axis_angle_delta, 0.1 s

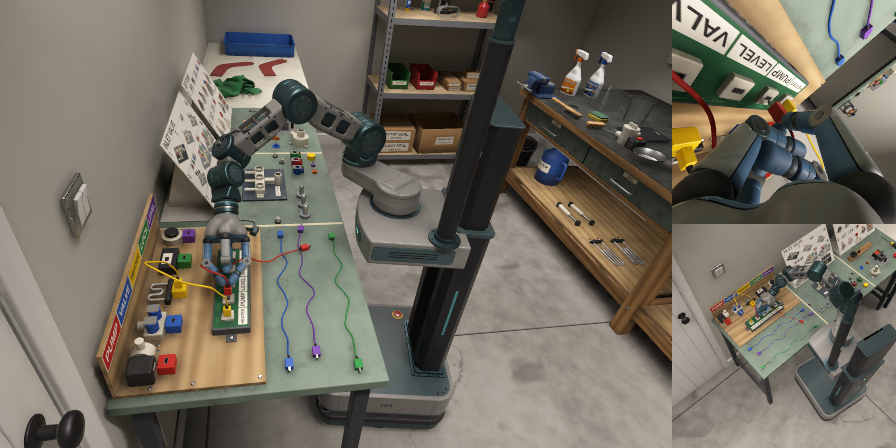R 501 350 93, -12 76 -63, -11 62 77, 0, tips 0 21 129, 9 0 156, 0 -19 96, -9 0 156. Base. Camera 292 1101 834, -4 -80 -59, -100 -1 8

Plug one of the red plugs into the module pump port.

position: 0.0 0.1 -0.8; rotation: 0.25 -0.97 0.02 0.5; gripper: 0.0; thumb: 0.0 0.7 -0.7; index: -1.2 0.0 -0.7; middle: 0.0 -0.5 0.2; ring: 1.2 0.0 -0.7
base: 0.0 0.0 0.0
